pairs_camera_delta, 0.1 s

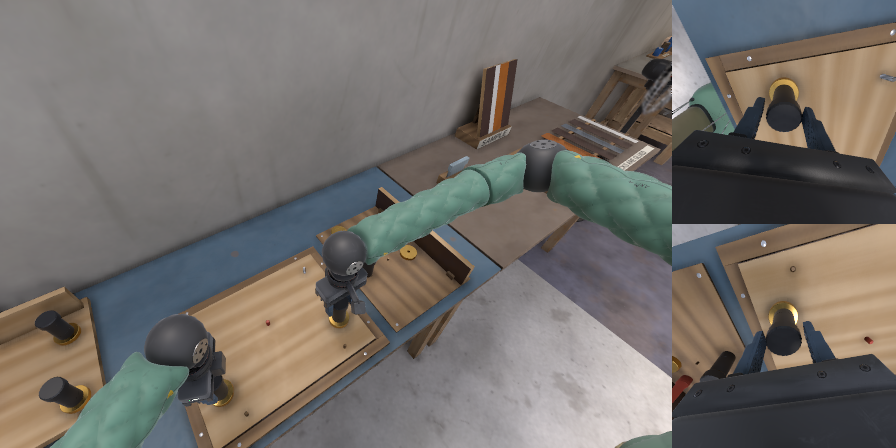R 9 198 773, -3 68 74, -82 40 -41, 52. L -254 326 644, -3 67 74, -21 -73 65, 52. Base. Camera 795, 3 -68 -74

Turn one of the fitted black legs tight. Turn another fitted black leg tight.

R: position x=+0 y=+0 z=+0 rotation rx=+0.0 ry=-0.2 rz=-0.2 | L: position x=+0 y=+1 z=+0 rotation rx=-0.1 ry=-0.2 rz=-0.4 | base forward=+0 left=+0 turn_left=+0.0
